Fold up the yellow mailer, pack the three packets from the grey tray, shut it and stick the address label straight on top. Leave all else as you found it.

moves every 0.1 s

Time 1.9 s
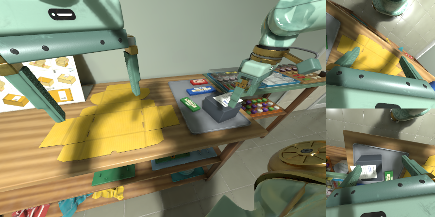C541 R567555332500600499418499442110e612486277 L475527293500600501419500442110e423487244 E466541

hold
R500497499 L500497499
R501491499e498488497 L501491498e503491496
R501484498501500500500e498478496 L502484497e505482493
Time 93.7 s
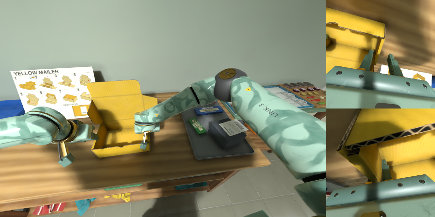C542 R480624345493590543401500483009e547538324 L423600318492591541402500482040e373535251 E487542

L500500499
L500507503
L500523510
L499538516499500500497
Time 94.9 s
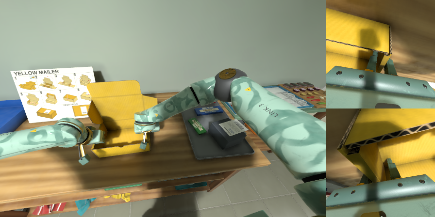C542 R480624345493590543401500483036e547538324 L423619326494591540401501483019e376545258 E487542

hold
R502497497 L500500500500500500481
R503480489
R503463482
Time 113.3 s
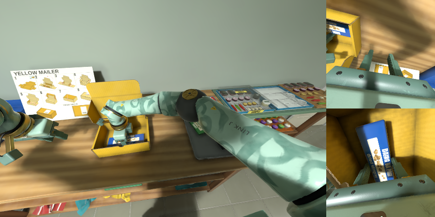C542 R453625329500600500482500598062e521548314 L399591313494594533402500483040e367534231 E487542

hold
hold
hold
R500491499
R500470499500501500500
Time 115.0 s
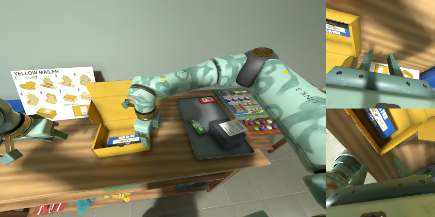C542 R489596320499600500525500597073e561526324 L399591313494594534402500483040e367534231 E487542

R551500524500521499496
R549500530500520499500
R547500532500520499500
R546500533500520500500
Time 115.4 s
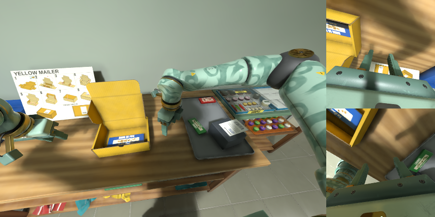C542 R509596332500600500552500585069e580526322 L399591313494594534402500483040e367534231 E487542

R546500533500520500500
R546499533500520499500
R546499532500520499496
R546501531500520499500
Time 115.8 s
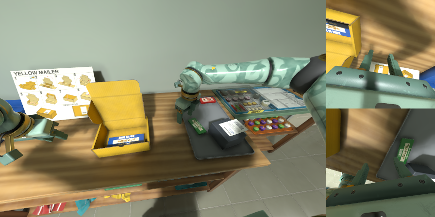C542 R528596346500600500575500567065e594528318 L399591313494594534402500483040e367534231 E487542

R548505528500520500500
R549512522500520500500
R542514514501517499500
R524509506501509499500
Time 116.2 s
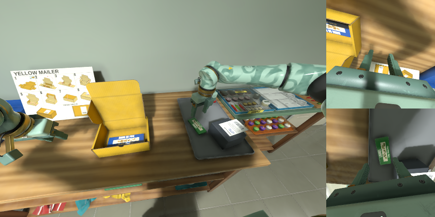C542 R547600356500600499590500543065e603531313 L399591313494594533402500483040e367534231 E487542

hold
hold
R499499500500500500500
hold
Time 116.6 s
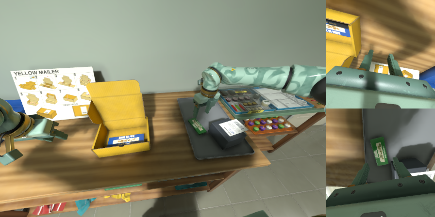C542 R549601357500600500591500541065e605531312 L399591313494594533402500482040e367534231 E487542

hold
R499518498500501500500
R499536498500502500500
R500546498
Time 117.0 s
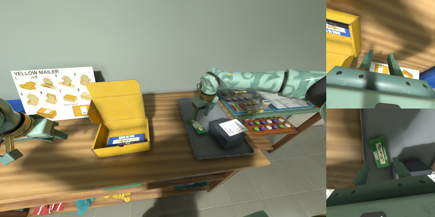C542 R549608356500600500592500540065e604535313 L399591313494594534402500483040e367534232 E487542

R500543499
R500533499
R500521499
R500511499
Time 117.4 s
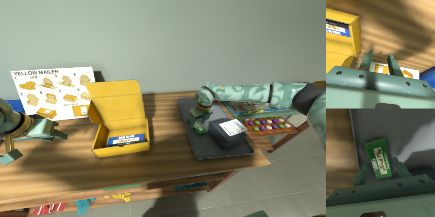C542 R548622356500600499592500540065e602542314 L399591313494594533402500483040e367534231 E487542

R500506499
R500503500
hold
hold
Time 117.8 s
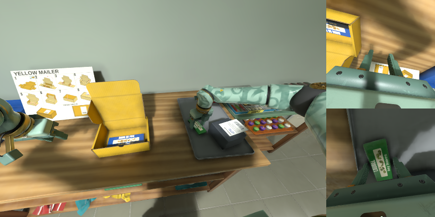C542 R548624356500600500592500540065e602543314 L399591313494594533402500482040e367534231 E487542

hold
R501499499500501500497
hold
R500499500500500500497
hold
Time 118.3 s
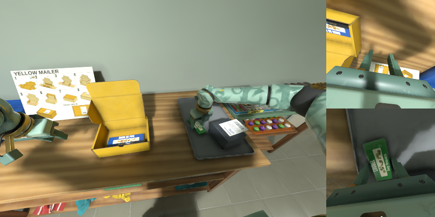C542 R549624356500600500592500539059e602543314 L399591313494594533402500482040e367534232 E487542

R500499500500500500497
hold
R500500499500500500497
hold
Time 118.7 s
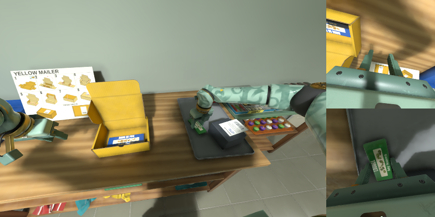C542 R548624356500600500592500539053e602543314 L399591313494594533402500482040e367534231 E487542

R500500500500500500497
R500499500
R500499500500500500497
hold
